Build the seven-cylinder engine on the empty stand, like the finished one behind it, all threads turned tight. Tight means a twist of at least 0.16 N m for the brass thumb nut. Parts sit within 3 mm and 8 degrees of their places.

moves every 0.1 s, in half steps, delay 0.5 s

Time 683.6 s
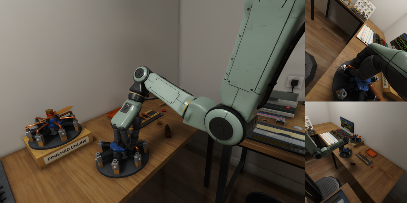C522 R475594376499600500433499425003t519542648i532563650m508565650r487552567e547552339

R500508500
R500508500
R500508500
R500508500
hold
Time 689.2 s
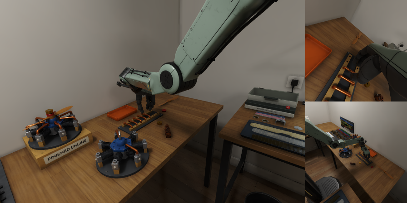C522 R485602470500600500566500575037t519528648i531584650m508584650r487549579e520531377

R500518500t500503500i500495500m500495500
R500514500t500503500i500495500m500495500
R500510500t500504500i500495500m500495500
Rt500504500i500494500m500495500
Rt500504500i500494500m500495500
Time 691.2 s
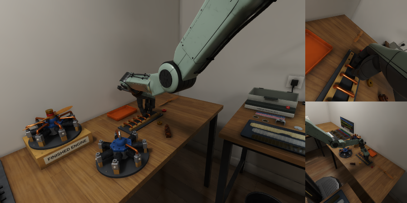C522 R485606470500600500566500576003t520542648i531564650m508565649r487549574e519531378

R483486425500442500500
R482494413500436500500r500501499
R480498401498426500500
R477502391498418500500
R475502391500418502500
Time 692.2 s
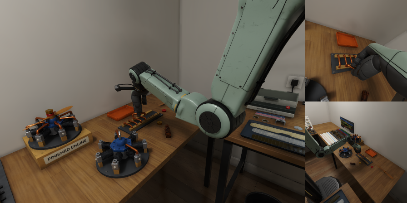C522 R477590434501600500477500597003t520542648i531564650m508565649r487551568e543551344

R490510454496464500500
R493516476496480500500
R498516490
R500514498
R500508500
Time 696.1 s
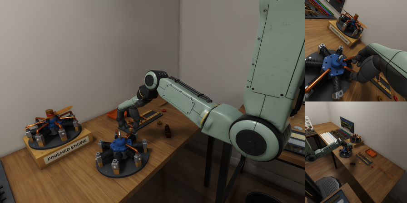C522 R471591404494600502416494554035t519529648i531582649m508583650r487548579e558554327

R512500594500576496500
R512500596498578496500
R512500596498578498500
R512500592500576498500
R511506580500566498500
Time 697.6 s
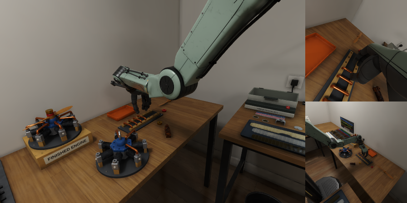C522 R479599464500600500566500576037t519528648i531584650m508584650r487549580e519534372

hold
R500506498t500504500i500496500m500497500
R500514498t500505500i500495500m500495500
R500520500t500505500i500495500
R500522500t500504500i500494500m500495500
R500522500t500504500i500495500m500495500
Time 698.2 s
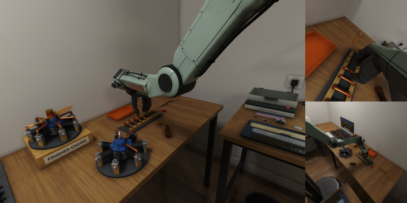C522 R479602464500600500566500575037t519528648i531584650m508584650r487549580e518533373

R500518500t500504500i500494500m500495500
R500514500t500504500i500494500m500495500
R502510500t500504500i500494500m500495500
Rt500504500i500494500m500495500
R500500500t500504500i500494500m500495500
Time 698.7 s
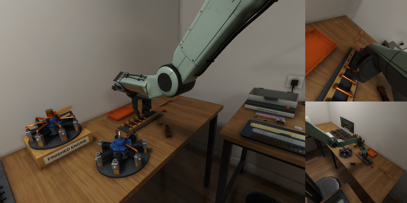C522 R479606464500600500566500575026t519533648i531578650m508579650r487549580e518532374

Rt500504500i500494500m500495500
Rt500502500i500495499m500495500
Rt500499500i500499499m500495500
Rt500505499i499496499m500499499
Rt501514496i498493498m500497498r500500497
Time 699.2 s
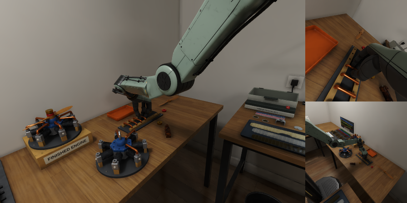C522 R479609464500600500566500575011t520539649i531569650m508571650r487549580e517532375

Rt502521493i497489496m500494496r500500496
R500498500t502521492i497488495m499491495
R500492500t502521493i497487495r500500497
R500480498r500500497
R498458490500494500500r500500497
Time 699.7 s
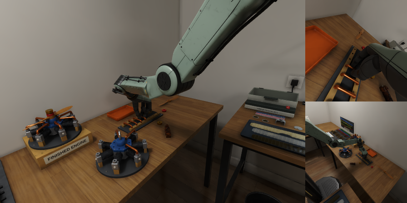C522 R479609464500600500566500575006t520540649i531565650m508565650r487549580e517532375

R497440482500488500500r500501497
R495434476500484500500r500501497
R492440464500476500500
R492446456500470500500r500501497
R492448454500468498500
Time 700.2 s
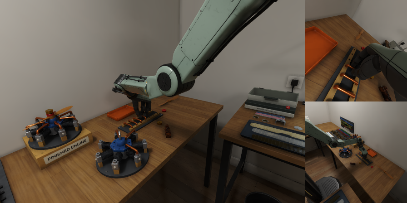C522 R479607464500600500566500575003t519543648i531564651m507565649r487549574e518532374

R490448450500464498500
R487452436498456500500r500501498
R487454427498450500500
R485454421498446500500
R480466401498432500500
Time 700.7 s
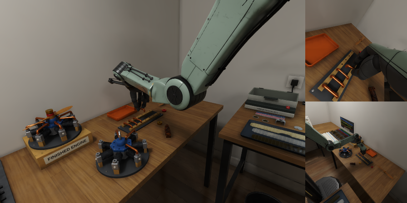C522 R478591456499600501551500586003t519542649i531564651m507565649r487550570e524540364

R477480379500416500500
R476492369500410500500
R474498367498408500500
R474500367498406500500
R474502367498408500500
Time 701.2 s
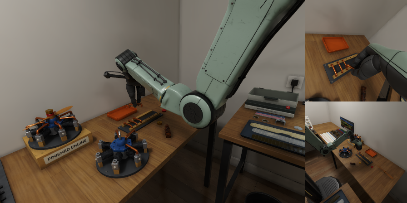C522 R474577438500600500510500600003t519542649i531564651m507565649r487551567e534548350

R474508371496410502500
R475516377496414502500
R480538401496430500500
R485560427496448500500
R490572456496468502500
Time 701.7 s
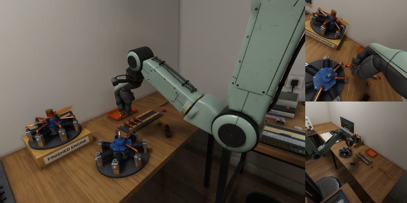C522 R468574403501600501432499574003t519542649i531564651m507565649r487551567e551553333

R495572480498486502500
R500552492
R500526498
R500512500
hold
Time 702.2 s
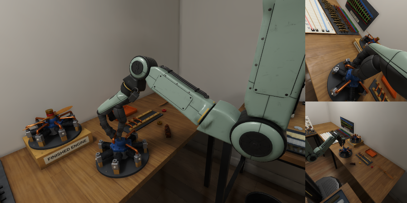C522 R462582374500600501401500512003t519542649i531564651m507565649r487551567e558554327

hold
hold
R500500500496506500500
R502502502494510502500
R502504502496508502500
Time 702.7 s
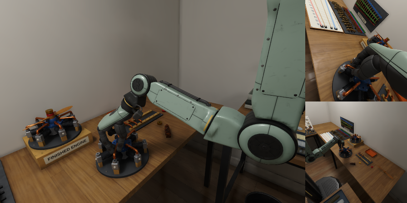C522 R461594371500600500400500506003t519542649i531564651m507565649r487551567e561554325

R500506500
R500506500
R500508500t504521493m500492497
R500508500
R500508500
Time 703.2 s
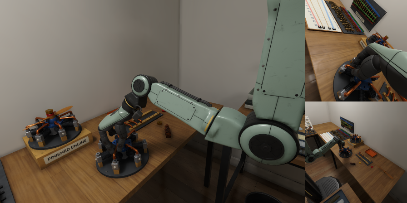C522 R462594371499600498401499511003t519542649i531564651m507565649r487551567e561554325

R500508500
R500508500
hold
hold
R500502500t502516495i498490497m500493497
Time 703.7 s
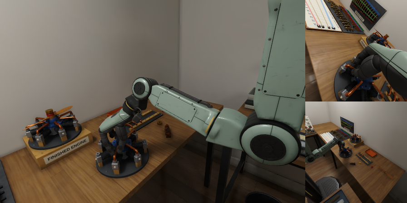C522 R462596371499600497401499512003t519543649i531564651m508566650r487551567e562554324

Rt501505499i499497499m500498499
Rt500499500i500501500m499500500
Rm499501500
Ri500501500m500501500
Rt500500499i500501500m500501500
Rt500498500i500503500m500503500
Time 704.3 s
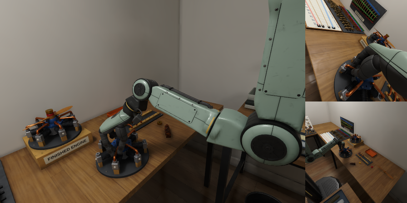C522 R462597371498600498401499512003t519542649i531564651m508566650r487551567e562553324

Rt500493500i499509500m500508500r500499504
Ri500510500r500498506
Rt500497500i500506499r500499506
R500498500t501502500i500501499m500500499r500499507
R500492500t501499500i500503499m500503499r500499506
R500480502t500495500i500507500m500506500r500499505
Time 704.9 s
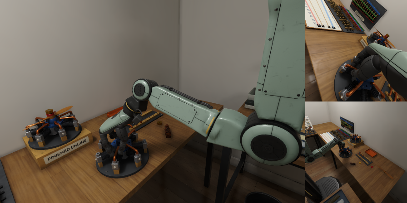C522 R462597371498600497401499512010t519539649i531567651m508569650r487551567e562554324

R500456510500508500500t500491500i500509500m500509500
R503434522500518500500t500494500
R506426548500534500500r500500501
R509432572500550498500
R512454594500566498500
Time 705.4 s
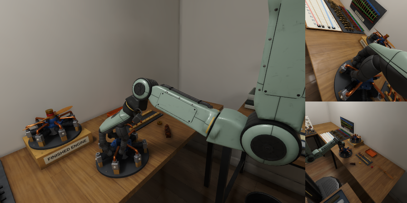C522 R462596371498600497401499512022t520535649i531576650m508576649r487549578e562554324

R515478607500578498500
R515494615502584498500
R515500617502586498500
R515500615502586496500
R513500618502586496500
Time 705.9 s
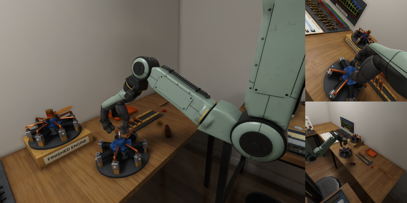C522 R463579384498600498409499542037t519528649i531584650m508584649r487548580e558554327

R513504618504584498500
R515510615504582496500
R514520601502574496500
R510530586502564498500
R509540576502556498500
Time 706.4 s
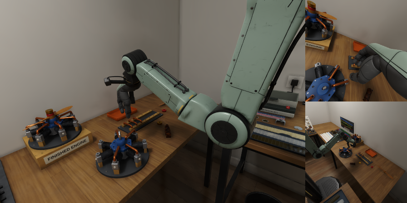C522 R468577415498600498468501595037t519528649i531584650m508584649r487548580e546552337

R509548564500546498500
R506554552500538498500
R506556546502534498500
R506558536502526500500
R503558524500516500500
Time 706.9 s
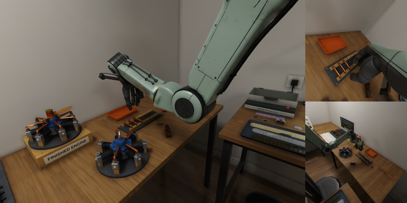C522 R471582443499600500536501593037t519528649i531584650m508584649r487548580e528545355

R503542512500508500500
R502518504
R502506500
R500504498
hold
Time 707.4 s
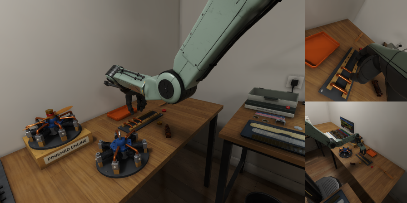C522 R473597456500600499564501577037t519528649i531584650m508584649r487548580e517536368

hold
hold
R500506500t500504500i500497500m500498500
R502512500t500506500i500496500m500496500
R500518500i500496500
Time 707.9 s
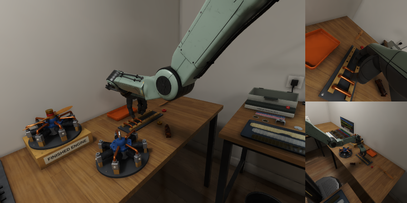C522 R473602457500600500566500575037t519528649i531584650m508584649r487548580e516534370

R500522500t500505500i500495500m500496500
R500522500t500504500i500496500m500496500
R500518500t500504500i500495500m500496500
R500512500502502500500t500504500i500495500m500496500
R500508500t500504500i500495500m500496500
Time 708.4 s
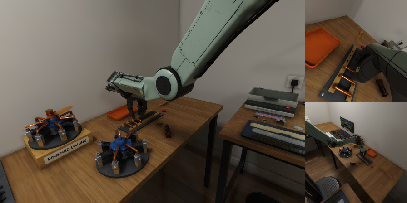C522 R473604457500600500566500575030t520532649i531581650m508581649r487548580e516534370

R500504500500500500500t500504500i500495500m500496500
Rt500504500i500495500m500496500
Rt500504500i500495500m500496500
Rt500504500i500495500m500496500
Rt499500500m500496500
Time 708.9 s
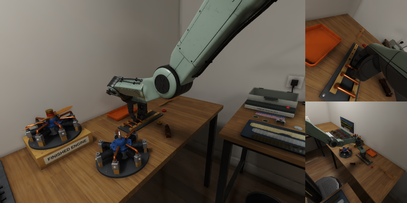C522 R473609457500600500566500575017t520538649i531574650m508575649r487548580e515533371

Ri500500499m500496500
Rm500496500
Rt500503499i499498500m501500500
Rt501511497i499494499m500498498r500500498
R500494500t502518495i498491498m500495497r500500496
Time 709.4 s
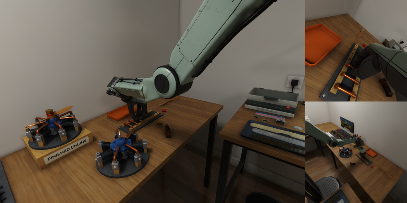C522 R473609457500600500566500575006t520543649i531567651m508569650r487548580e515532371

R500482498t502522492i498490496m499491495
R502456492500496500500i498489496r500500496
R501434482500492500500t502520493m499490496r500500497
R503432466500488500500r500500497
R504442454500482500500r500501497
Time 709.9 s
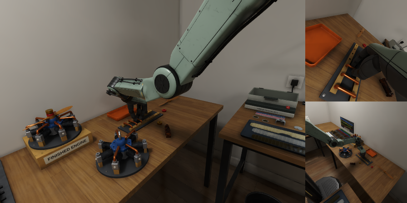C522 R473609457500600500566500575005t520543649i531566650m508567649r487548579e515532371

R504450450500480500500
R505460436500474498500i497489496r500501497
R506474416498468498500
R510486401498462500500r500501497
R511494387500456500500
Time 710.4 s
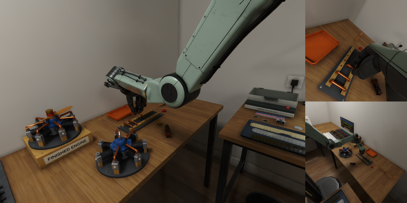C522 R474595451500600500560500580003t519544649i532565650m508567650r487549573e519538365

R511500375500452500500
R511502373498450500500r500501499
R511502377498452500500
R509504389498458500500
R508510410498464500500
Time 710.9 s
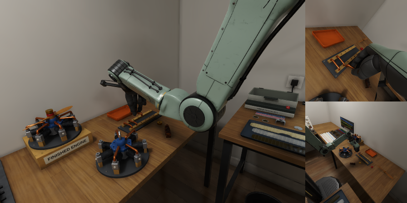C522 R476587430500600501534500594003t519544649i531565650m508566650r487550569e532548348

R505524438498474500500
R502534464498486500500
R499530484498494500500
R498520496
R500510500
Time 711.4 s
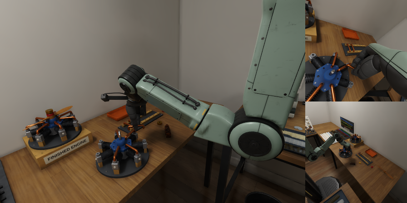C522 R479587397500600501492499600003t519544649i531565650m508566650r487551567e556554328

hold
hold
R500500496510504504500
R500502494518508505500
R502504494512506503500
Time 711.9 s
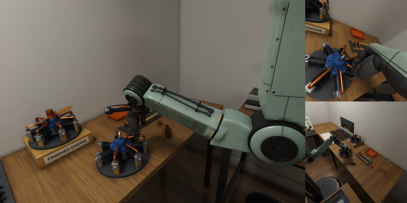C522 R479593390500600500482500598003t519544649i531565650m508566650r487551567e564553324

R502504498
R500506500
R500508502
R500510500
R500508500
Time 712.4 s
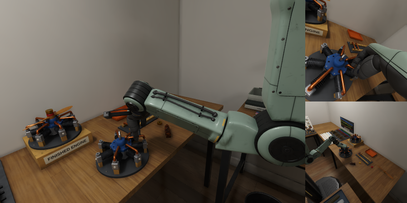C522 R479594390498600508486491599003t519544649i531565650m508566650r487551567e567553323

R500508500
R500506500t504520493i497489495
R500504500
hold
hold
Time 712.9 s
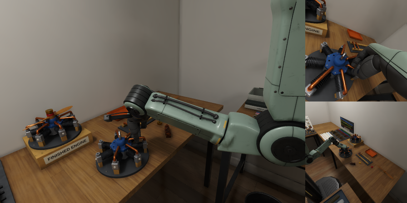C522 R479596390498600509486491599003t519544649i531565650m508566650r487551567e568553323

R500502500t502515495i499491497m499493497
R500500500t501505499i500497499m500498499
Rt500499500i499500500m500501500
Ri499501500
Rm500501500
Rt500499500i500501500
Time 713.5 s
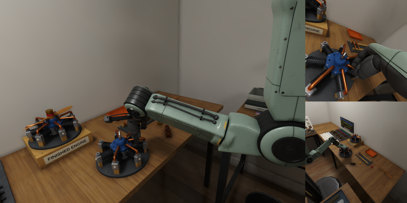C522 R479597390498600509486491599003t520544649i530565650m508566650r487551567e568553323

Rt500497500i500503500m500503500
Rt500493500i500509500m500508500r500499503
Rt500495500i500507500m500506500r500497507
Rt500498500r500497508
Rt500501500r500499507
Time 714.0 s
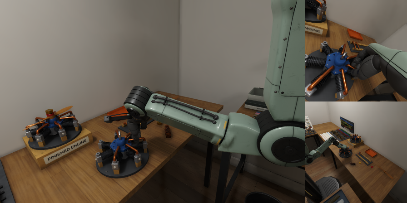C522 R479597390498600509486491599007t519542649i530567650m508568650r487551567e568553323

R500490500t500498500i500503500m500503500r500500505
R500478502500502500500t500494500i500507500m500507500
R497468516500506500500t500492500i500509500m500509500r500500502
R493464534498514500500
R485476565498526500500
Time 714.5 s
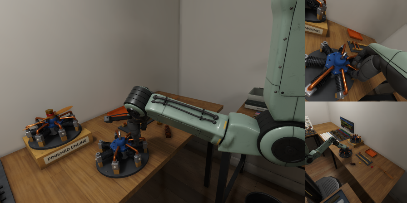C522 R479597390498600509486491599020t519536649i530575650m508575650r487548575e568553323

R480490593496538498500
R477498609496544498500
R477500613496546500500
R479500613496546500500
R479498609498544500500
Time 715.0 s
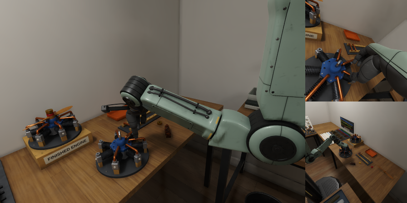C522 R478590395498600508494492600036t519529649i530584650m508584650r487549579e563553324

R478500603498542500500
R482510591498536500500
R485518579498532502500
R487528565498528502500
R490544548500520502500
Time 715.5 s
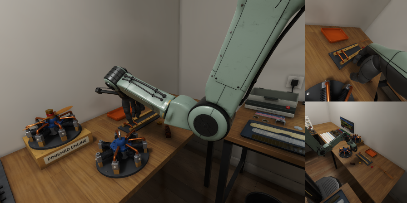C522 R472589425501600503535497593037t519529649i530585650m508584650r487549579e537550342

R495550532502512502500
R497536514502506500500
R498518502
R500508498
hold
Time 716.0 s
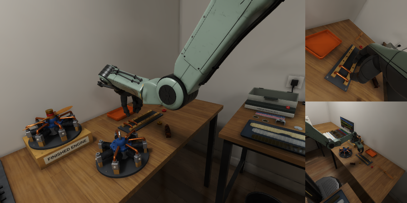C522 R468594447500600500563500578037t519529649i530585650m508584650r487549579e517538363

R500502500
R500502500
hold
hold
R500506500t500504500i500496500m500497500
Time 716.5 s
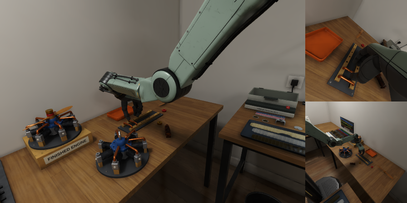C522 R467601450500600500566500575037t519529649i530585650m508584650r487549579e514534367

R500514500t500506500i500494500m500495500
R500520500t500506500i500494500m500495500
R500522500t500505500i500494500m500495500
R500522500t500505500i500494500m500495500
R498518500t500505500i500494500m500495500
R500512500t500505500i500493500m500495500
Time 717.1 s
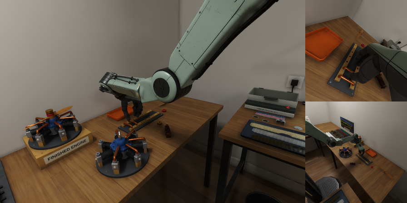C522 R467602450500600500566499575035t519529649i530584650m508584650r487549579e513534367

R500508500t500505500i500493500m500495500
Rt500505500i500493500m500494500
Rt500505500i500493500m500494500
Rt500500499i500498499m500494500
Rt500500499m500494499
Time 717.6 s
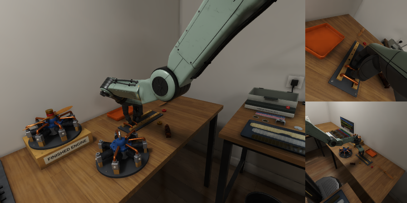C522 R467608450500600500566499575017t519538649i530574650m508575650r487549579e513533368

Rt501508498i499494498m500498499
Rt501517496i499491498m499497498r500500498
Rt502524492i498488496m499494496r500500496
Rt502524491i497487495m499491495
Rt502523492r500500497
